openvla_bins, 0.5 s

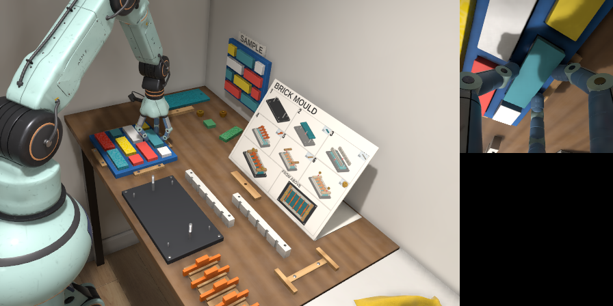R -252 -60 1434, -9 82 57, 83 -25 49, 42, tips 0 -31 147, 23 15 146, -23 15 146. Base. Camera 844, 9 -81 -58

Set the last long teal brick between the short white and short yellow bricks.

128 129 128 128 128 128 95 128 119 130 134 133 129 122 133 129 128 128 128
